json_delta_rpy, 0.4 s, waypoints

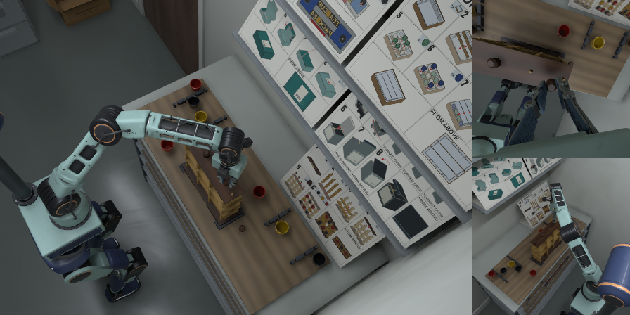R 524 -249 330, 1 -1 -100, 49 -87 1, 22. Base. Camera 151 -699 1744, 28 32 -90, 84 -54 7

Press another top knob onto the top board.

{"arm": {"position": {"x": 2.5, "y": 53.3, "z": -15.1}, "rotation": {"roll": 0.7, "pitch": 0.0, "yaw": 0.1}, "grip": 0.09}}
